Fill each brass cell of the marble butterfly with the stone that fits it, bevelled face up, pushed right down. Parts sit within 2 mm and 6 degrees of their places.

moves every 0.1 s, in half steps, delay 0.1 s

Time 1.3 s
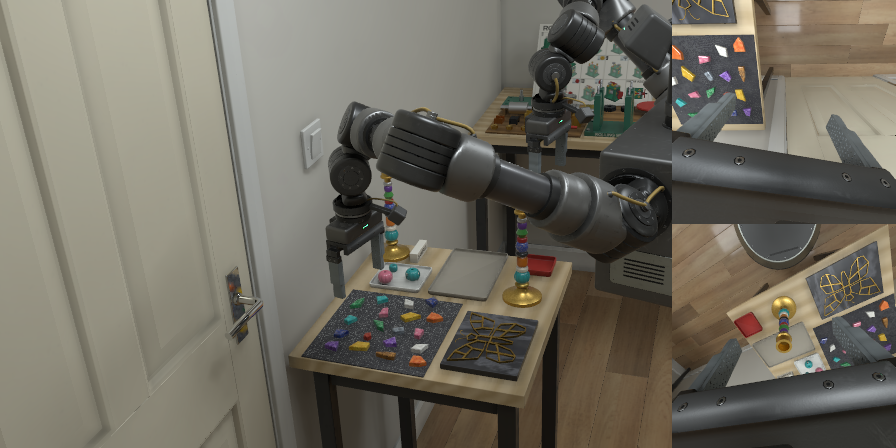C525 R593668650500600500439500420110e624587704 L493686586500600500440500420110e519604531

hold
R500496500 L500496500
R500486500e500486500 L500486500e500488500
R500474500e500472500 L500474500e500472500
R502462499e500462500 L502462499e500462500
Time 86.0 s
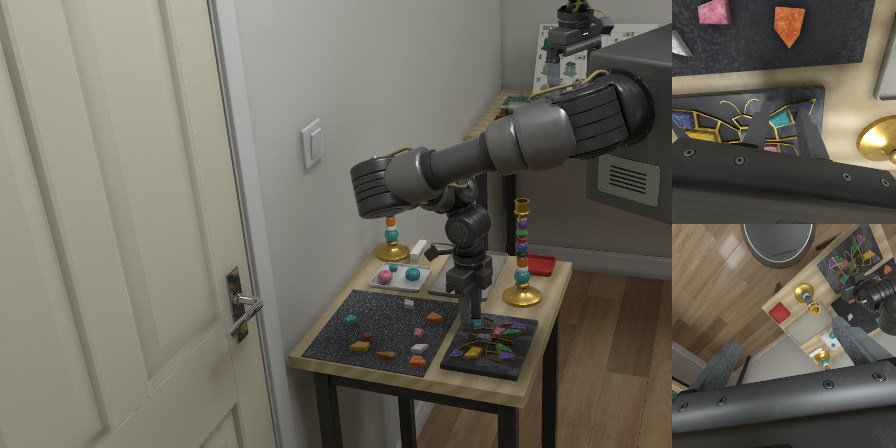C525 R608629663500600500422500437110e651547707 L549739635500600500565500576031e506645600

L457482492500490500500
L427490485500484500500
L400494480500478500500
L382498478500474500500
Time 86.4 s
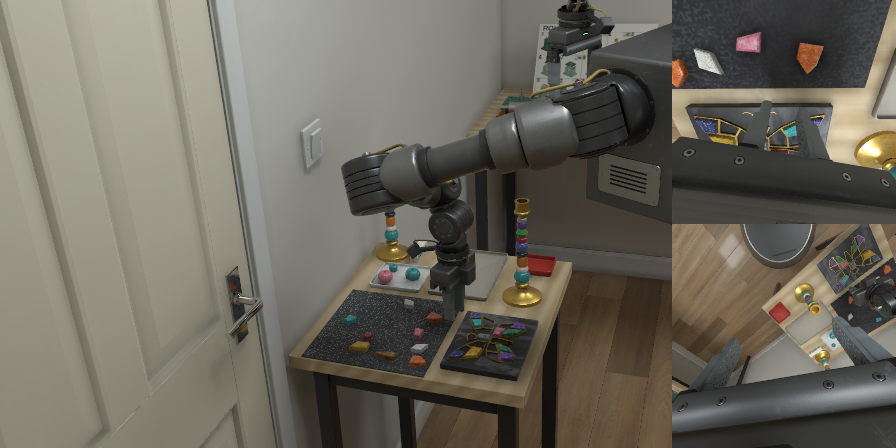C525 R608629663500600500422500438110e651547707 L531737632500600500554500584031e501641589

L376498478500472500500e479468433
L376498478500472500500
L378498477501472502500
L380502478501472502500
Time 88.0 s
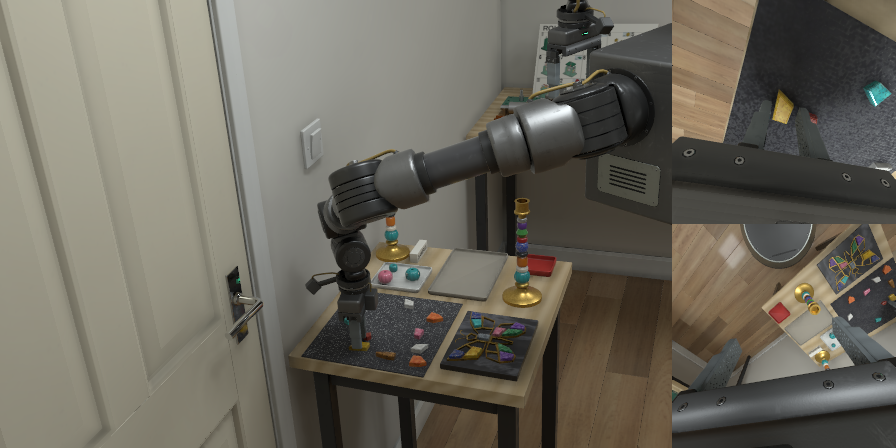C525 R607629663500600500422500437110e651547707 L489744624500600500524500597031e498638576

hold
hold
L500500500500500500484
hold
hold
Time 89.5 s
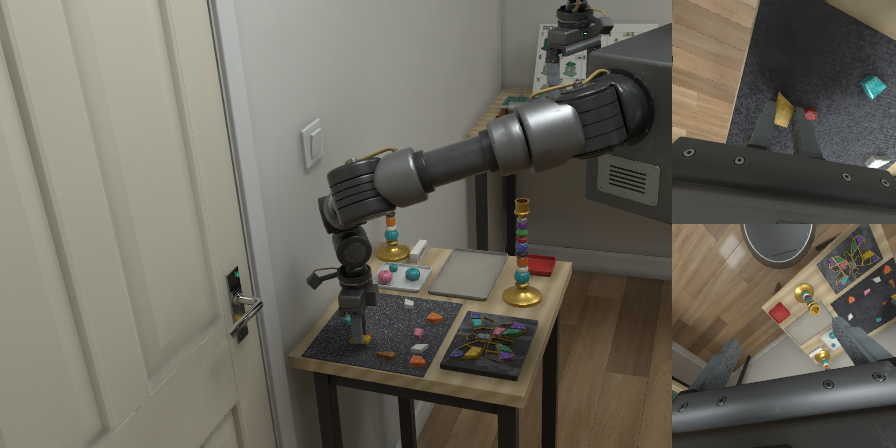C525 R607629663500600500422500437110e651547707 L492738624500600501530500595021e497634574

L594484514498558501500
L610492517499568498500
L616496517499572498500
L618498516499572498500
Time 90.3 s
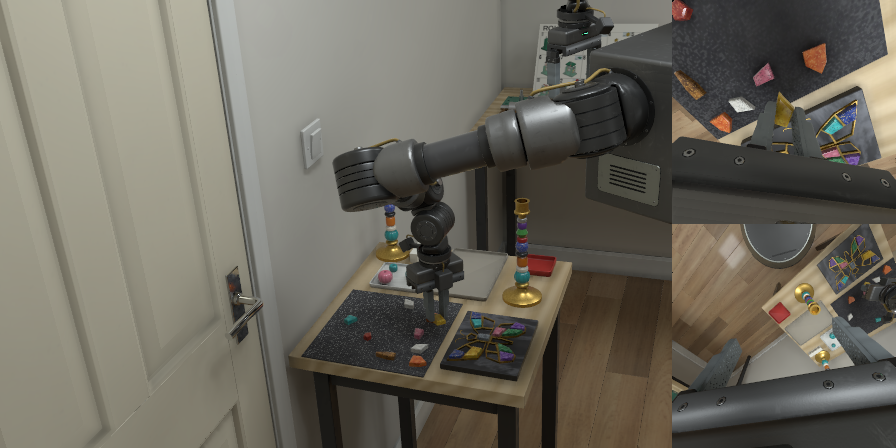C525 R608629663500600500422500437110e651547707 L537735630499600500596500527021e501638594

L600510514499562498500
L577516509500546500500
L551516507500532500500
L525510504499516498500
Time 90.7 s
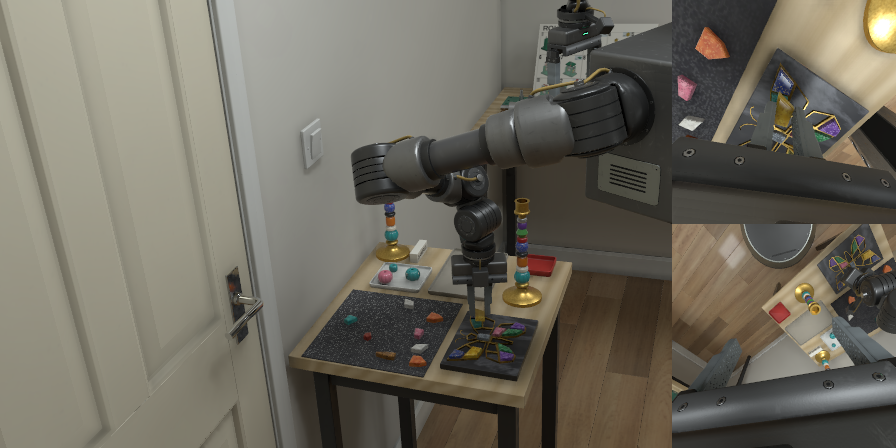C525 R608629663500600500422500437110e651547707 L557738633500600500599500487021e508643608

hold
L499500498500500500500
L499500498
hold
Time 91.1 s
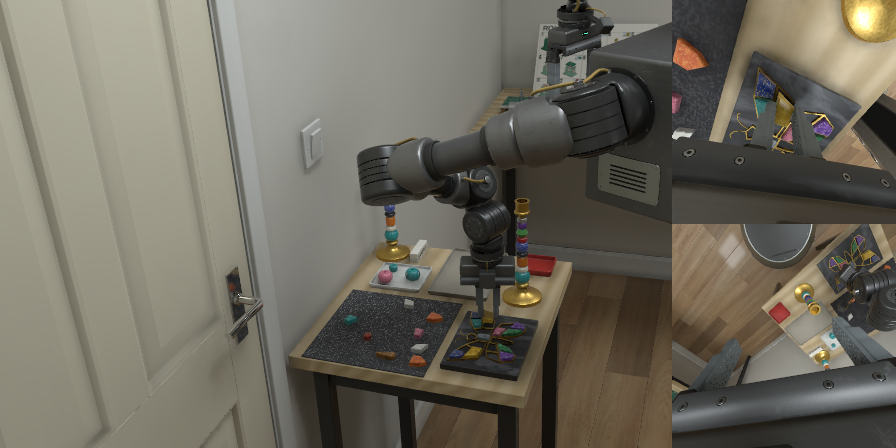C525 R607629663500600500422500437110e651547708 L558739633500600500598500482021e509644608

hold
L500506500
L500514500
L500516500
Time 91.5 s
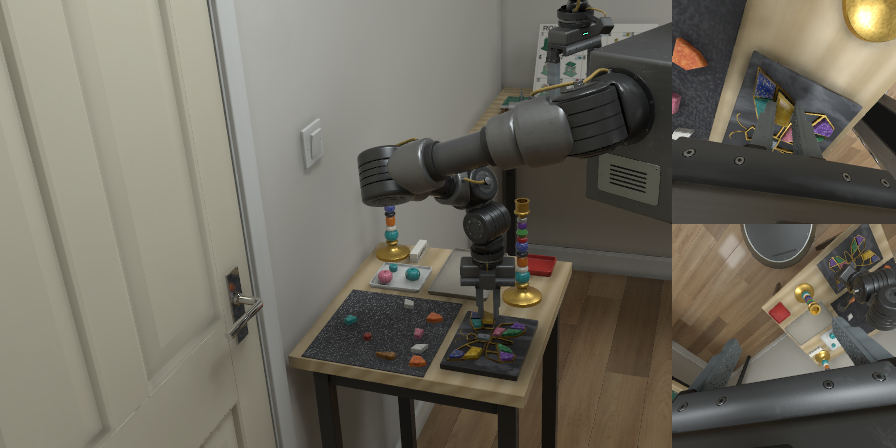C525 R608629663500600500422500437110e651547708 L559740633500600500598500482021e509645608

L500512500
L500506500
hold
hold
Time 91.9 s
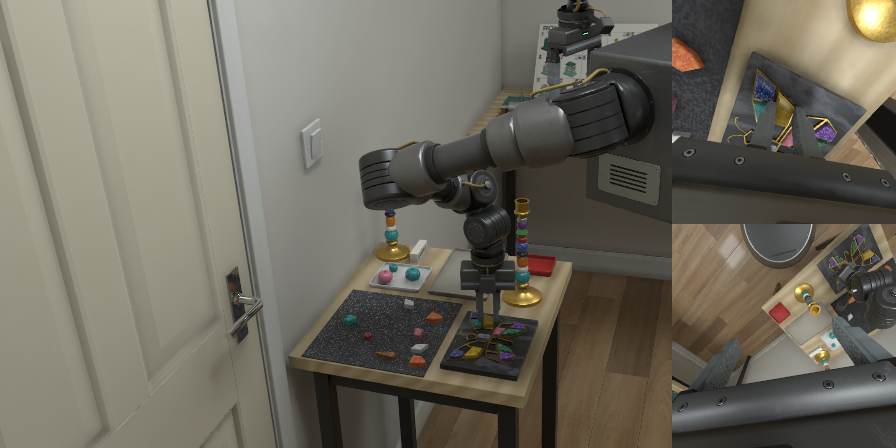C525 R608629663500600500422500438110e651547708 L558741633500600500598500482020e509646608

hold
L500500500500500500500
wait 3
L500500500500500500510
L500500500500500500506
hold
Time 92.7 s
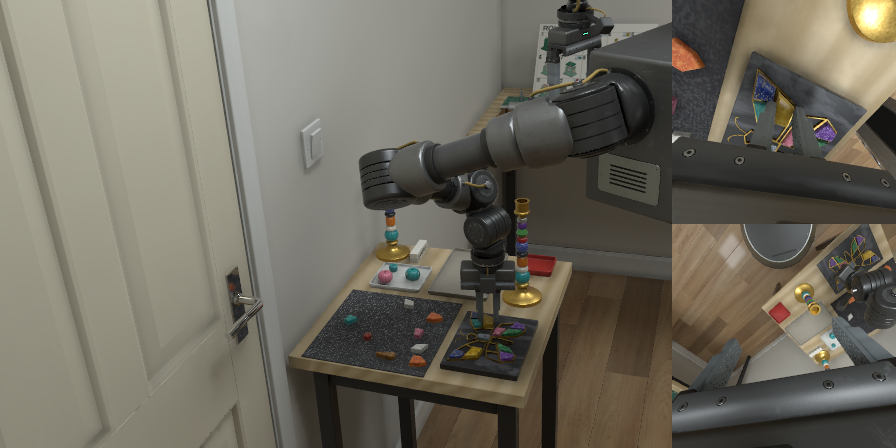C525 R608629663500600500422500437110e651547708 L558741633499600500598501482030e509646608

hold
L500498500
L500490500
L506486500
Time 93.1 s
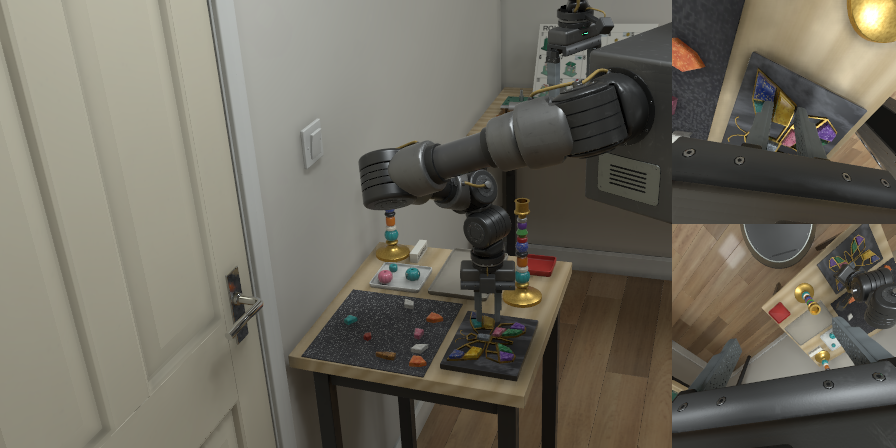C525 R608629663500600500422500437110e651547708 L558741633499600500598500482027e509645608

L520490495
L525498493
L519506493
L509510497
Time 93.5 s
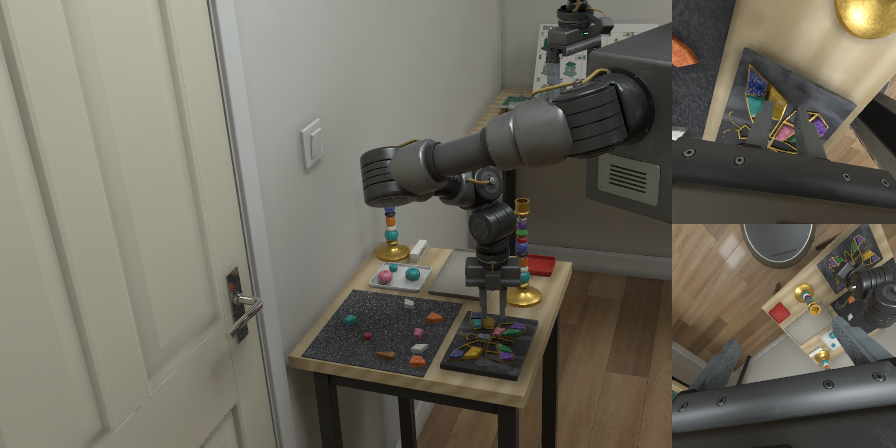C525 R608629663500600500422500437110e651547708 L562739632499600500598501482027e511646610

L502512499
L500512500
hold
hold
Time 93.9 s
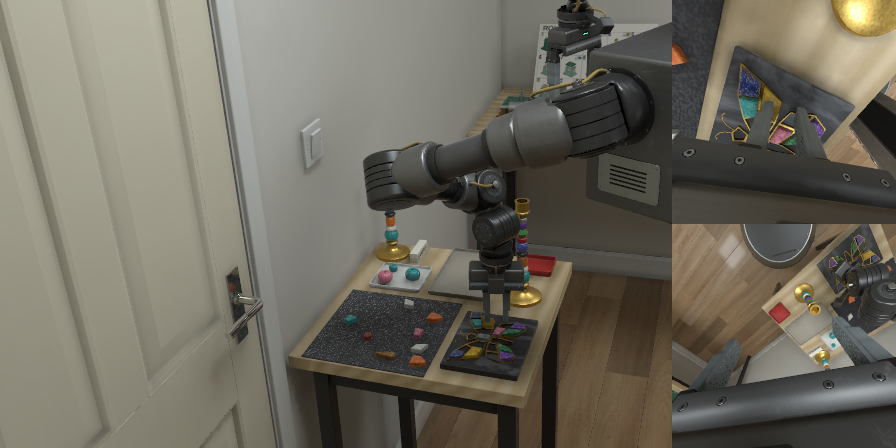C525 R608629662500600500422500437110e651547708 L562741632499600500598501482027e511648610

hold
L500490500499500498505
L498478501499498498500
L484474502500486500500
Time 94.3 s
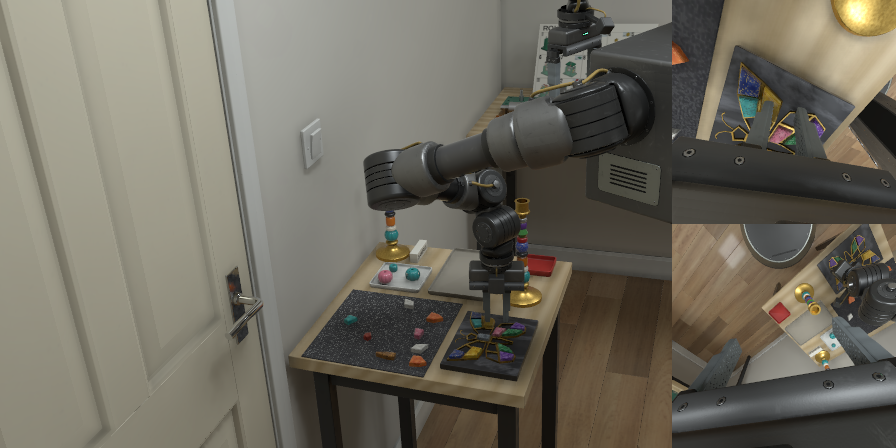C525 R607629663500600500422500437110e651547708 L562739632500600500599500483032e511646611

L462482501500470500500
L432490500500450500500
L408494498500432500500
L391498498500420500500
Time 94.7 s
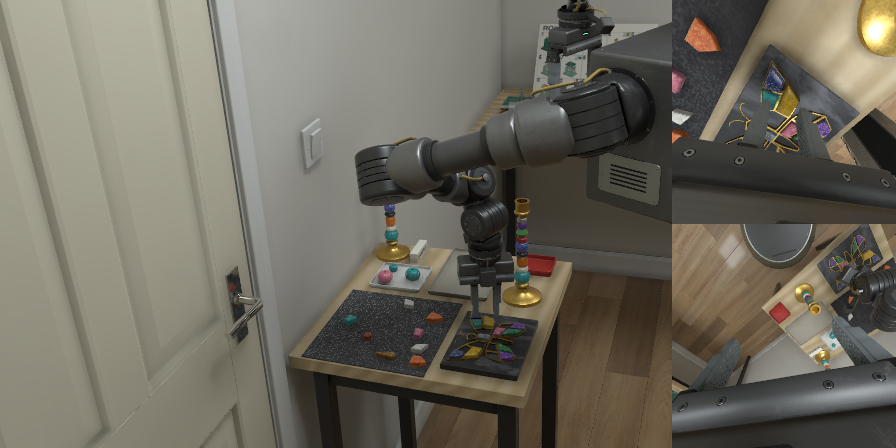C525 R608629663500600500422500437110e651547708 L552737632499600500599501510032e505641601

L384500501502414499500
L382498501502412499500e476476432
L384498501500412500500e481476445
L384498501501414502500
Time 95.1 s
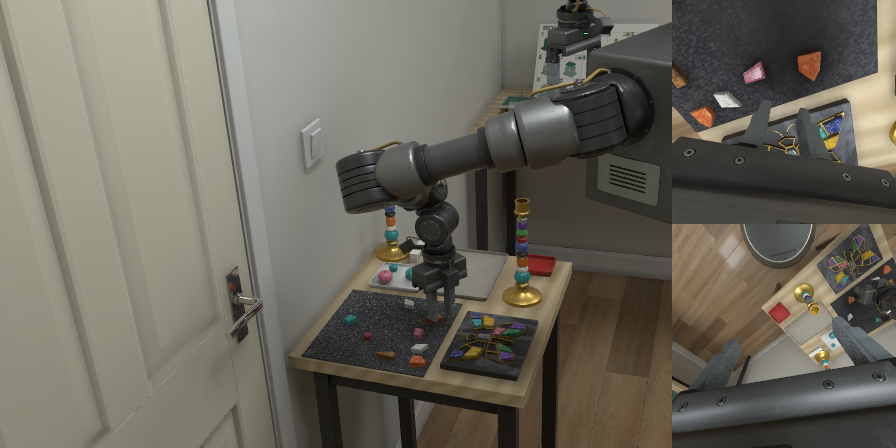C525 R607629662500600500422500437110e651547708 L527736632500600500574500568032e499637586

L386500500501414502500
L389504499500418500500
L402508498500426500500
L423510499501444502500
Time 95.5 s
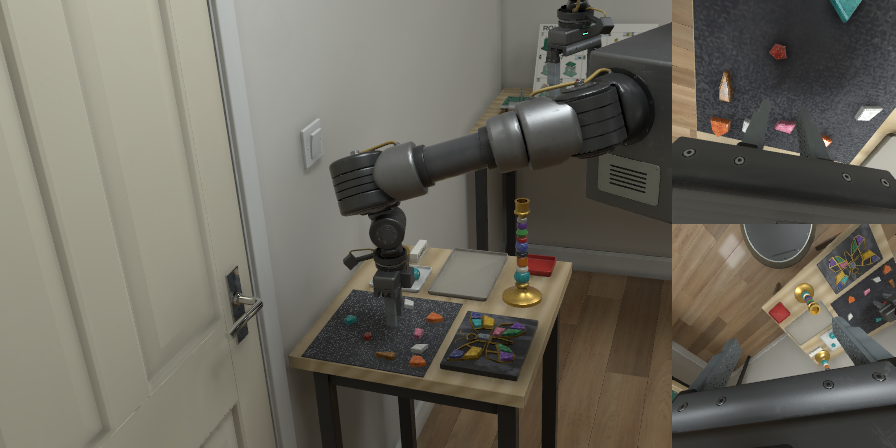C525 R607629663500600500422500437110e651547708 L501737632501600500514500599032e498636580

L449510501501462502500
L477506502501482502500
hold
hold
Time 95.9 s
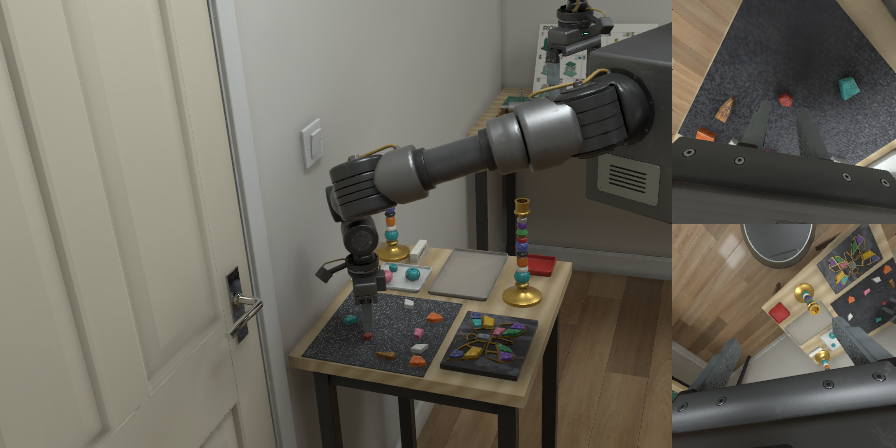C525 R608629663500600500422500437110e651547708 L494739632500600500496500600032e498637580

hold
L500516500500502500500
L500530500
L502532499498502501500
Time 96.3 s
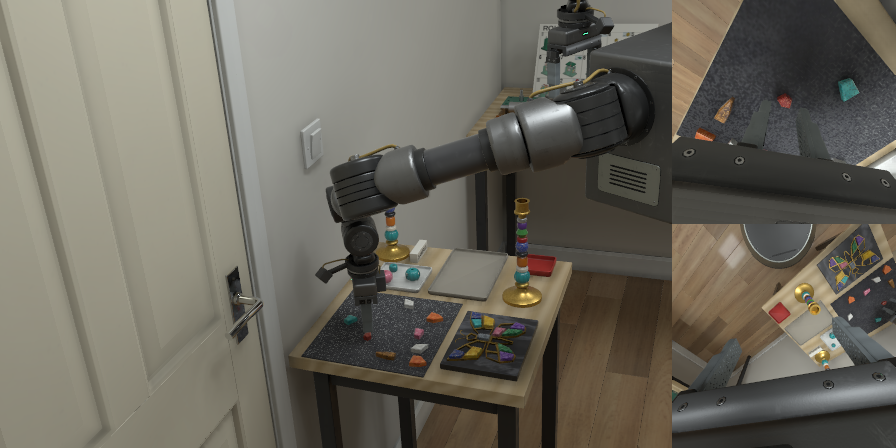C525 R608629663500600500422500437110e651547707 L494742632500600500497500600032e499639581

L500524500498502501500
L500514500
hold
hold
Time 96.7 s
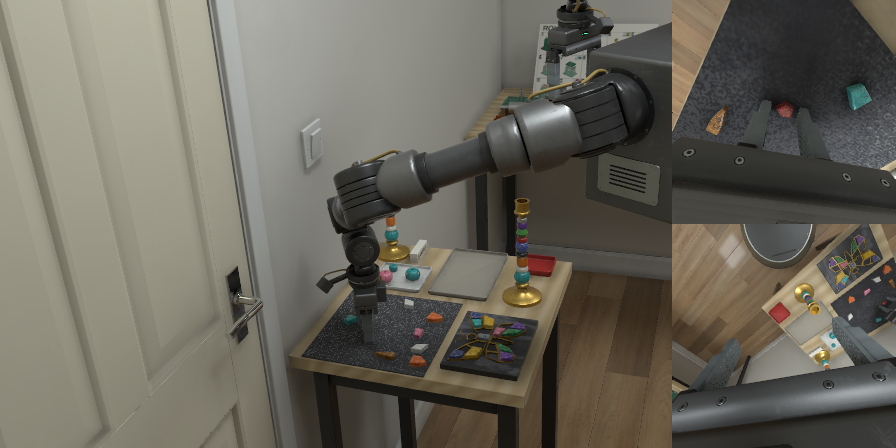C525 R608629663500600500422500437110e651547707 L494745632500600500498500600032e500641583

L500500500500500500481
hold
hold
hold
